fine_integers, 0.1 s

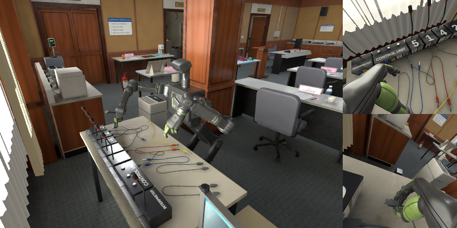R 502 -360 842, 13 -7 -99, -27 -96 3, 9, tips 15 33 124, 24 57 126, 7 56 125, -10 43 56, -22 41 51. L 379 344 1078, -33 -36 -87, -93 -1 36, 96, tips 15 12 123, 23 -106 124, 6 -106 125, -10 -40 66, -21 -39 60. Base. Camera 978 1203 1642, -51 -76 -40, -83 56 0
50182,-35975,84154,30537,-4194,2175,892,1460,3265,12438,2414,5689,12585,679,5624,12481,-998,4300,5596,-2172,4145,5124,37950,34417,107819,19359,-17861,26,9600,1513,1228,12299,2323,-10559,12427,595,-10620,12529,-972,-4028,6625,-2148,-3852,5987,0,0,0

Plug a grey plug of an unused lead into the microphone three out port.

50182,-35944,84167,30532,-4178,2181,0,1681,5070,11853,2178,4614,12193,602,4874,12126,-1010,4328,5573,-2106,4059,5204,37980,34423,107800,19357,-17867,45,9600,1509,1198,12309,2257,-10567,12423,549,-10621,12529,-974,-4034,6609,-2130,-3852,5980,-6,4,-1
